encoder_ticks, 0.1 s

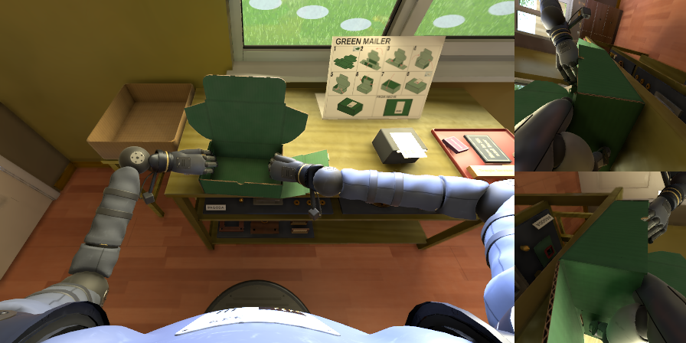R joints 60 46 -95 111 5 -31 4, 535 -77 30, 77 -4 -64, 5 100 0, 0, tips 14 37 124, 22 49 125, 3 49 124, -13 49 122, -27 50 109. L joints 13 25 -7 98 76 -72 -100, 533 167 30, 57 -26 -78, 18 97 -19, 4, tips 15 -40 122, 21 -58 125, 3 -59 124, -12 -61 121, -29 -63 110. Torso joints 604. Base. Head 0 54. Camera 117 -1 586, 59 0 -81, 0 -100 0
2726,2567,971,3314,2099,1699,2091,0,14,37,124,22,49,125,3,49,124,-13,49,122,-27,50,109,2197,2333,1966,3159,2912,1233,907,4,15,-40,122,21,-58,125,3,-59,124,-12,-61,121,-29,-63,110,604,0,0,2048,2049,2667

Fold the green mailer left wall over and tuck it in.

2721,2569,974,3306,2087,1710,2090,0,17,61,114,19,36,120,4,43,121,-12,46,120,-27,50,109,2186,2324,1962,3139,2910,1249,861,0,16,-48,119,21,-53,123,4,-57,123,-12,-59,120,-28,-61,109,602,0,0,2048,2049,2667
